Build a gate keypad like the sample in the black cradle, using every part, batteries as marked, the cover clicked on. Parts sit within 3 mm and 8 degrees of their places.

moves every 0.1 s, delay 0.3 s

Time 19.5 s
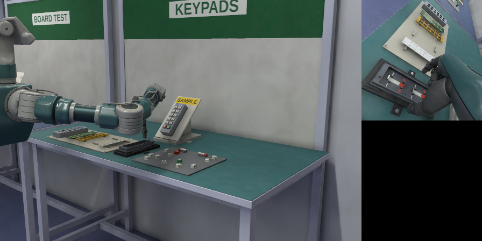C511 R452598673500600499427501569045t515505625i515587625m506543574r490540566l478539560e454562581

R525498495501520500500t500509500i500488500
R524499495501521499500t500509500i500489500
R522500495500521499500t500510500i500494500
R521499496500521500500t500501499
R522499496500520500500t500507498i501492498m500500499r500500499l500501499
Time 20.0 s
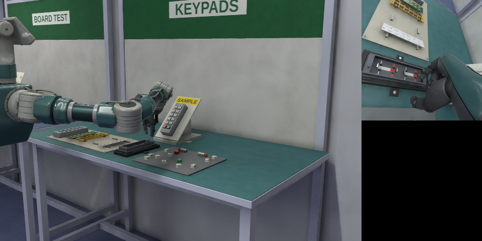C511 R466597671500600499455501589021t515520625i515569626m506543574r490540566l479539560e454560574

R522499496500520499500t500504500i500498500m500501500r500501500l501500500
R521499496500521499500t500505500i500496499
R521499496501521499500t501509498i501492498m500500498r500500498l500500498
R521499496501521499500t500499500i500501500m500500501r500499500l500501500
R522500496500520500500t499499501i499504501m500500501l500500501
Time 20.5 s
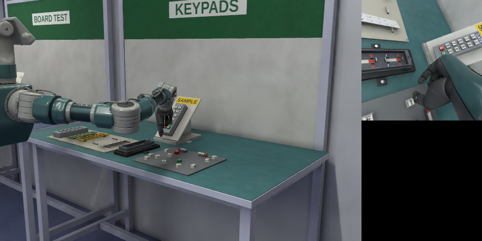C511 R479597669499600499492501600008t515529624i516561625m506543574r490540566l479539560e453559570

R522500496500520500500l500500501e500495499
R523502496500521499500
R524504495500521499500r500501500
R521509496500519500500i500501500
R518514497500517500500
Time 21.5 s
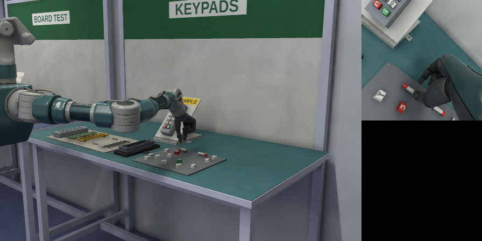C511 R502604665499600500559501581008t515531625i515563625m506544575r490540566l478539560e453559570

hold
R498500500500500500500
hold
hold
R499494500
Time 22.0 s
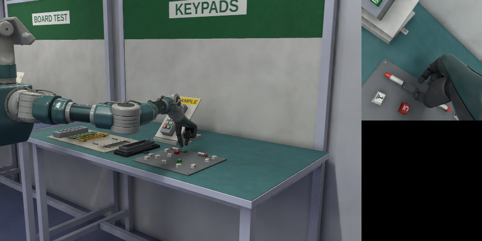C511 R502608665500600500564500577008t515531625i515563625m506544575r490540566l478539560e453560570

R499489500
R499488500
R498490500
hold
R499497500
hold
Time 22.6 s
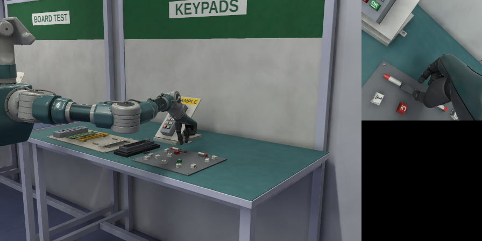C511 R503604665500600500564500577008t515531625i515563625m506544575r490540566l478539560e453559570

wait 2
Rt500495501i499507502
Rt500483502i499517502
Rt501472501i499531501
Rt501464498i500530499
Rt501473497i501523497
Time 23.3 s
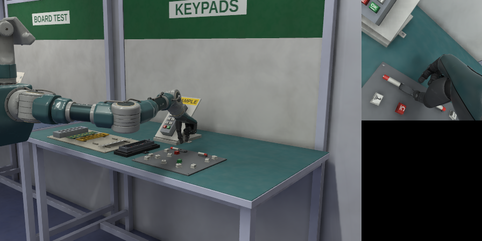C511 R503603665500600500564500577016t514525626i515569627m506544575r490540566l478539560e453559571

Rt500483497i501514497
hold
hold
hold
R498498500t500508502i500491502
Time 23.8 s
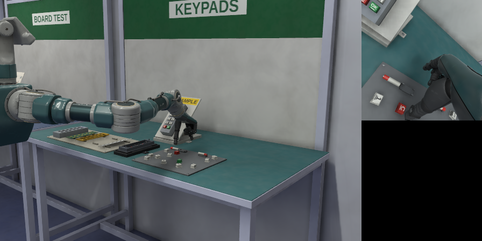C511 R503603665500600500564500577070t515489623i515604624m506544575r490540566l478539560e453559571

R498497500t500514502i500485502
R499495500t500515500i500483497
R499494500t500512496i500488492
R498494500t500509490i500489484
R498494500t501512484i501490486
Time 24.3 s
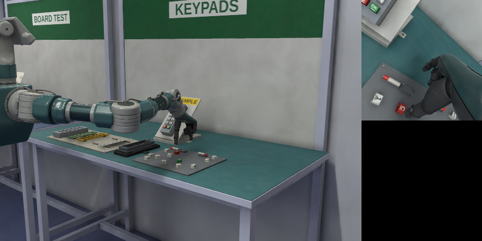C511 R503602665500600500564500577052t515500625i515591625m506544575r490540566l478539560e453559571

R497494501t500510486i501490491
R494494503t500511491i501490497
R492496505t501511496i501490499
R491497506t502511499i501495500
R490498507t501509500i500495500
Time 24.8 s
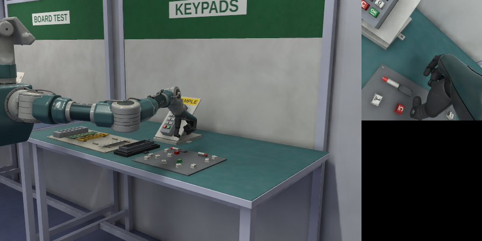C511 R502600666500600500564500577026t516517607i516573608m506544575r490540566l478539560e453558571

R490499507500499500500t499496500i500499500m500500499
R489502507t499498499i501494498m500500497r500500498l501500498
R489505507t500499500i500498500m501500500r500500501l501500500
R491508506m500500501r500500501
R493511505500499500500t501504500l500500501
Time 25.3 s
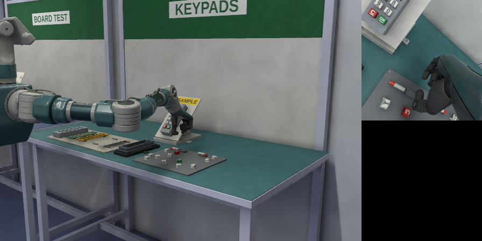C511 R497600669499600500563500577016t516524606i517566607m506544573r490540565l479539559e453559572

R495512503t500502499i500498499
R496511502t500505498i501494498m500500497r500500497l500500498e500502501
R497510501t500501500i500499500m500500501r499500500l500499500
R497509501t500501501i499502501m500500501r500500501l500500501
R498510500i499504501l500500501
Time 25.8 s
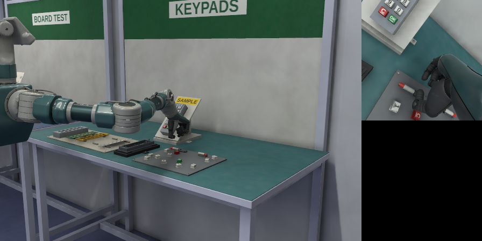C511 R494605671499600500563501578010t517529606i518563607m506544574r490540566l479539559e454560573

R498509500500499500500i500502500
R498507500
R498506500
R499505500
R499505500
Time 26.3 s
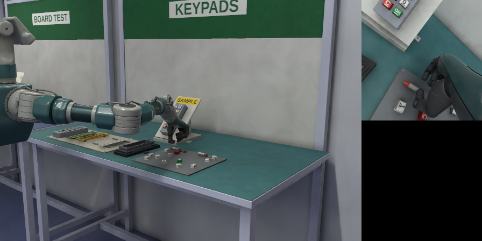C511 R494610672499600500562501579009t517530607i518565608m506544574r490540567l479539560e453562573

R498503500
R498502500
hold
R499500500
hold
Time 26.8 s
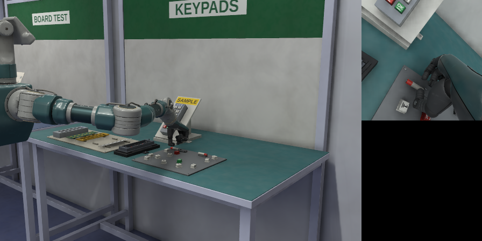C511 R494613672499600500562501579009t517530607i518565608m506544574r490540567l479539560e453562573

hold
R499505499
R499510499
R499512499
R498509500
R498506500
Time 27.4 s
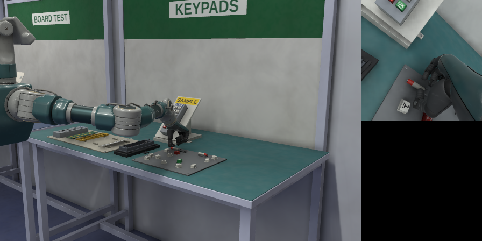C511 R494616672499600500562501579009t517530607i518565608m506544574r490540567l479539560e453563573

R498504500
hold
R499502500
Rt501503500i500498501
Rt500505500i500496501
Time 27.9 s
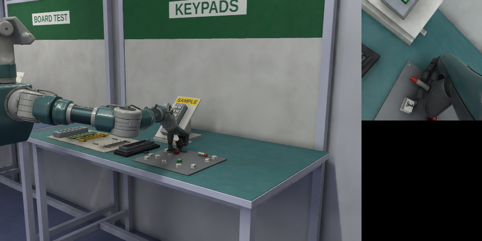C511 R494619672499600500562500578009t517530606i518565607m506544574r490540567l479539560e453564573

Ri500496501
Rt500503500i500496500
Ri500496500
Rt500501500i500496500
Rt500502500i500496501
Rt500501500i500501500
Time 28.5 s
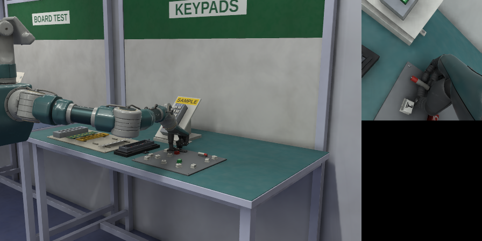C511 R494619672499600500562500579002t517535606i518560607m506544574r490540567l479539560e453564574

Rt500500499i500499499m500500499r500500499
Rt501501498i501497498m500500497r500500497l501500497
hold
Rt500502499i500497500m500500497r500500497
Rt500503499m500500497r500500497l500500497
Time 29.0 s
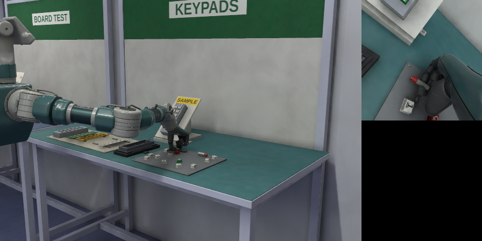C511 R494619672499600500562500579000t517536606i518558607m506544574r490540566l479539560e453564574

Rm500500497
Rm500500497r500500497
R498500499i500498500m500500497r500500497l500501498
R498494499m500500497
R500486497m500500497r500501498
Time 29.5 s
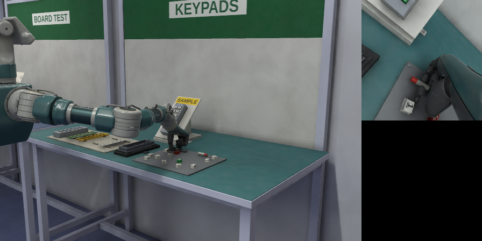C511 R494619672499600500562500579000t518535605i519557607m506544569r490540561l479539555e453564574

R510483490500501500500t500503499i500497499m500501498l500501499e500492495
R520486483500502499500e499493492
R520496482500502500500r499501499e499498494
R514504487500501500500t501504499i501497498e499500496
R507504494r499501499
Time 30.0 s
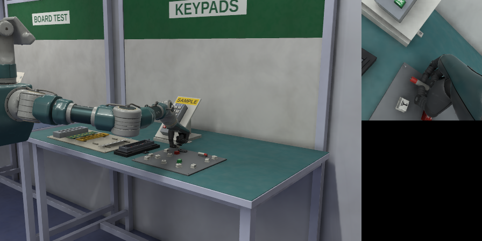C511 R497614669499600500563501578000t517536606i519557607m506544565r491541558l479541553e453562571

hold
hold
hold
hold
R499503500501502500500
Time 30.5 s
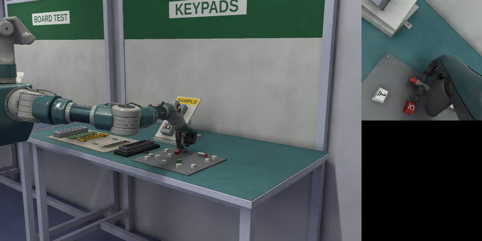C511 R503615665499600500564500577000t518536606i519557607m506545565r490542557l478541552e453562570

R499506500501503500500
R499506499
R499504500
hold
R498501500
hold
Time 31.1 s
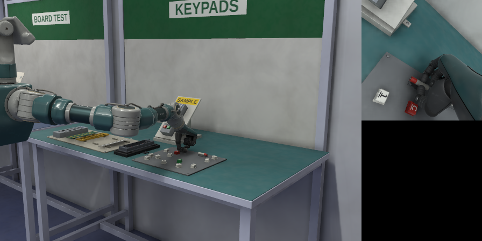C511 R503617665499600501566500575000t518536606i519557607m506545565r490542557l478541552e453563570

hold
hold
Rt500502499i500498499
Rt500501500i500499500
Rt500499500i500501500
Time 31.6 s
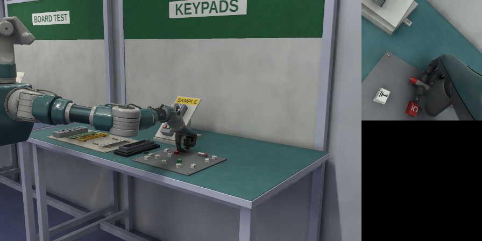C511 R503617665499600501566500575000t518536606i519557607m506545565r490542557l478541552e453563570

Rt500499500i500502500
Rt500498500i500503500
Rt500497501i500503500
Rt500496500i500503500
Rt501497501
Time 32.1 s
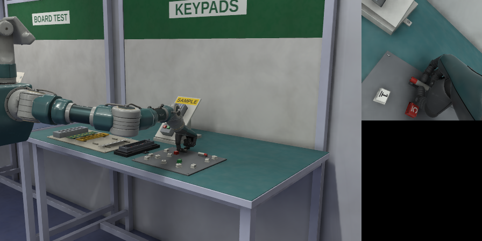C511 R503617665499600501566500575002t517534606i519559607m506545565r490542557l478541552e453563570

Rt501498500
Rt500500499i499501500m500499504r500499502l500499502
Rt499500499i499501500m500500506r500499504l501498503
Rm500499507l501498503
Rm500500505l501498503
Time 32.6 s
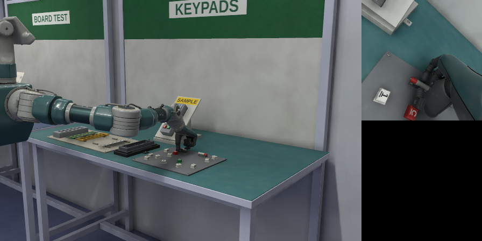C511 R503617665499600501566500575007t518531607i519562607m506544565r490542558l478541553e453563570

Ri500501500m500500502r500500502
Rm500500502r500500502l500500502
Rr500500502
Rm500500502r500500502l500500502
R499494500r500500502
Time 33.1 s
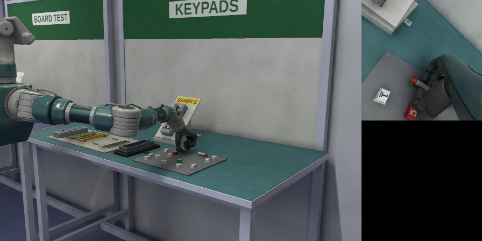C511 R503617665499600501566500575008t517531606i518563607m506544572r490541563l479538557e453563570

R499485500r500500502l501500501
R498476500
R498471500l500501501
R498473500
R499481500
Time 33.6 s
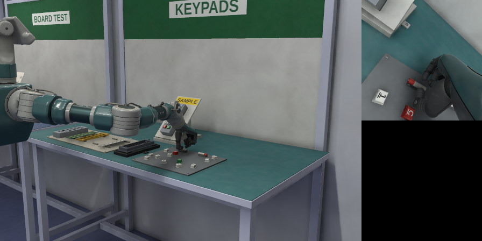C511 R503612665499600501566500575008t517531606i518563607m506544574r490541565l479538559e453561570

R499488500
hold
hold
hold
Rt500499502i499501503
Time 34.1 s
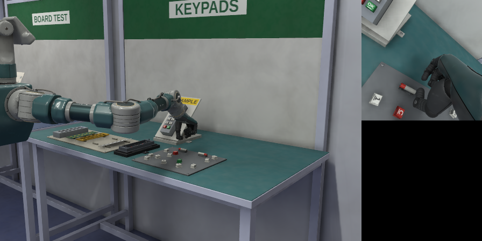C511 R503603665499600501566500575008t517531606i518563607m506544574r490541566l478539560e453559570

Rt501494508i498509511
Rt501478517i497525517
Rt499465516i497534513
Rt500465508i500528505
Rt498478501i501516500
Rt498490498i501508498
Ri500504499
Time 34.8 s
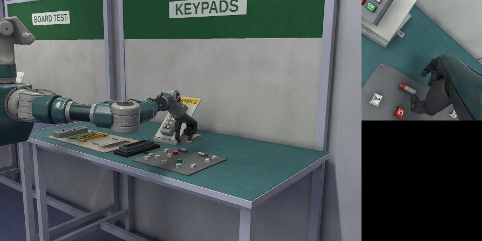C511 R503604665499600501566500575050t517504625i514594625m506544574r490541566l478539560e453559570

hold
Rt500504502i500498501
Rt500510502i500487502
R498498500t500514501i500483501
R498497500t500511500i500486501
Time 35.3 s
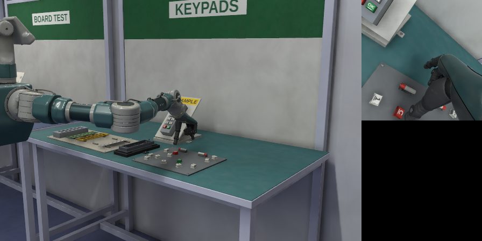C511 R503604665499600501566500575072t515488623i515606624m506544574r490541566l478539560e453559570

R499497499t500509500i500490500
R499497499t500511500i500488500
R499497500t500513500i500489500
R498496500i500489500
R498496500t500510500i500488500
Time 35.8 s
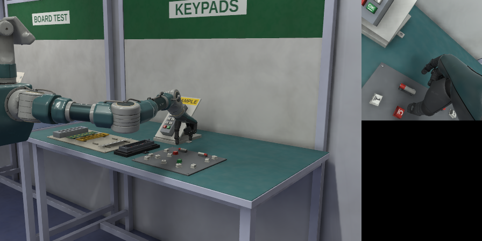C511 R503603665499600501566500575045t515505625i515586626m506544574r490541566l478539560e453559570

R499495500t500509500i500487500
R499495500t500509500i500494500
Rt500510500i500495500
R497500501t500502499i500495499m500500499l501500499
R497502501t500505498i501490498m500500497r500500497l501500497
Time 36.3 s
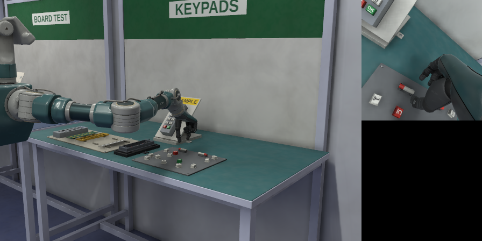C511 R503601665499600501566500575019t515521625i515567626m507544574r490541566l478539560e453559570

R498504500t500503500i500499500m499500500r500499500l501500500
R499505500500499500500t500504500i500499500m500500501
R499505500t500506499i500497499m500500498r500500499l500500499
R498504500500499500500t499501500i499502500m500500501r500500501l500500501
R498504500499499500500
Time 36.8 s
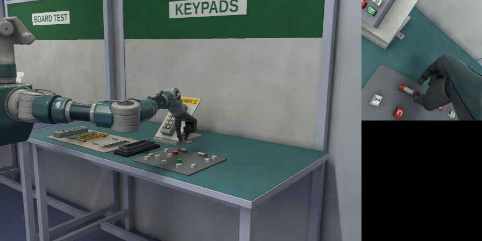C511 R503602665499600501566500576008t515529624i516560625m506544573r490540565l479539559e453559570

R498504500i499505501m500500502l500500501
R498504500500499500500
R499504500
R499503499
R499502500500499500500
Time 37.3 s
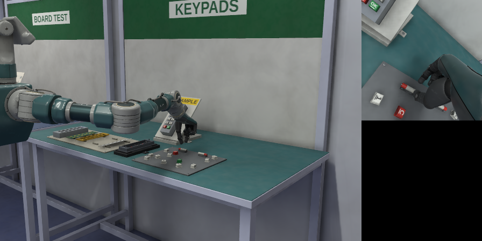C511 R502605665499600500564501577008t515530624i515562625m506544574r490540566l479539560e453560570

R498502500
R498502500
R499502500
R499501500
R498501500
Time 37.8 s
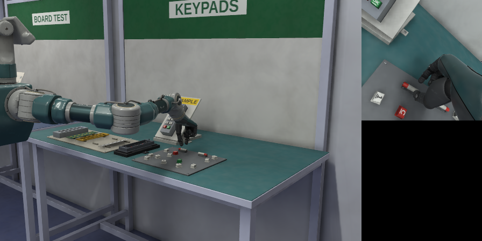C511 R502607665499600500563501578008t515530624i515563625m506544574r490540566l478539560e453560570

hold
R499500499
hold
hold
R498500500
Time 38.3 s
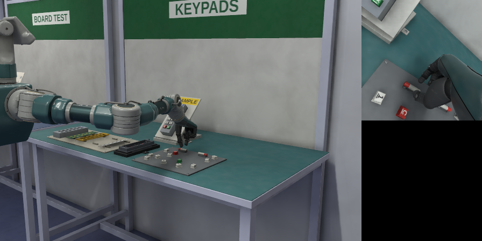C511 R502608665499600500563501578008t515530624i515563625m506544574r490540566l478539560e453561570

R496503502
R495507503
R496510503
R497510502
R498507501500500499500
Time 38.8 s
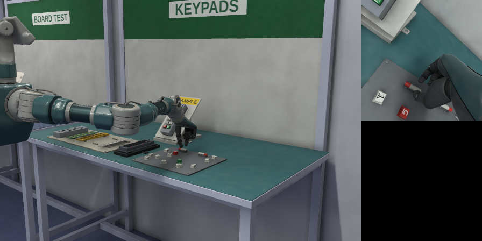C511 R502610666499600500563501578008t515530624i515563625m506544574r490540566l478539560e453561571

R498504500
hold
hold
Rt500502500i500498500
Rt500505500i500496500
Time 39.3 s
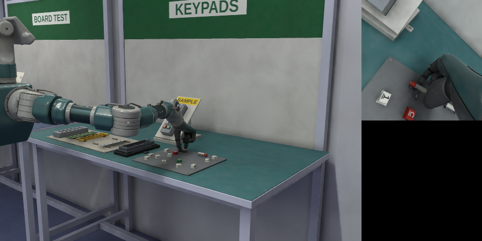C511 R501613666500600500563500578008t515530624i515563625m506544574r490540566l478539560e453562571

hold
Rt500504500i500495500
Rt500499500i500495500
hold
Rt500501500i500499500
Rt501507499i501495498m500500499r500500499
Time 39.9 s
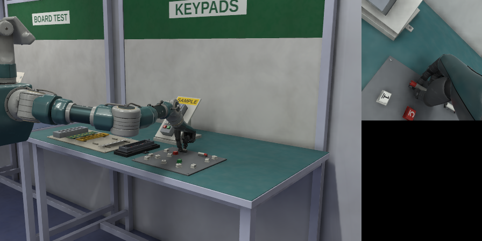C511 R501613666500600500563500578002t515534624i516558626m506544574r490540566l478539560e453562571

Rt501511497i501491496m500500497r500500497l501500497
Rt501512496i502489495
Ri502490496m500500497r500500497
Ri502490497m500500497r500500497l501501497
Rt501511497m500500497
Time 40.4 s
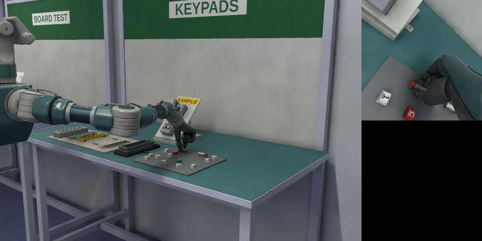C511 R501613666500600500563500578000t515535624i516556625m506544572r490540564l479539557e453562571

Rm500500497r500500497
Ri501489496m500500497r500501497l500500498
R499498500
R498492500500501500500m500500497r500501497l500500498
R496483500500504500500e501491500
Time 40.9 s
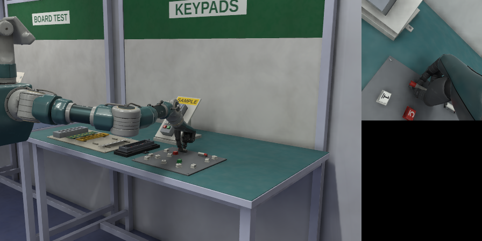C511 R501613666500600500563500578000t515535624i517556625m507544568r490540560l479540554e453562571

R488475503500513500500e501490501
R479473506499524500500i502490496m500501498r500501499l500501499e502492507
R469480510499531500500
R464489512500534500500
R463495512500536499500t501512496m500500499r499501499l500501499
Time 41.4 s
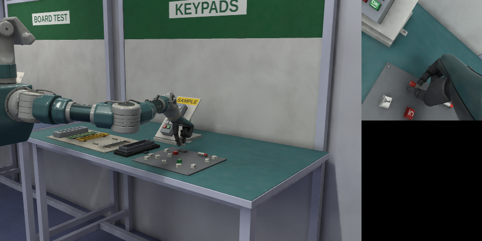C511 R497604667499600500577501564000t515535624i516555625m507544564r490541557l479540552e453559572

R464499512500537499500
R465500512499537500500e502500542
R465500511499536500500
R463500511499536500500e497499547
R462502512499536500500e494492549
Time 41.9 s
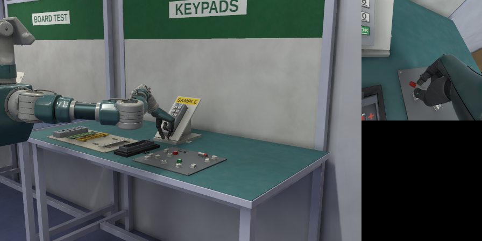C511 R479602673500600500600500504000t514535624i517556625m507545563r490542556l478542551e455559588

R461503513499534500500
R462505512499531500500
R472509508499523500500e490469530
R484509504500514500500e493481519
R493506501500507501500e497495507
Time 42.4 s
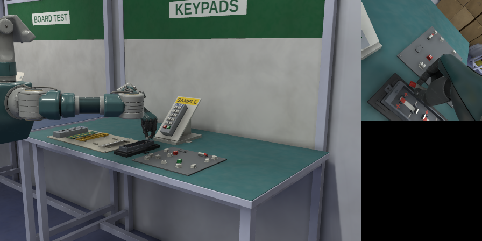C511 R459603679501600499583499445000t514535624i517556625m507545563r490542556l478542551e452552612

R497502500e499499503
Rt502511497r500501500e499499503
hold
hold
R498503500500502501500
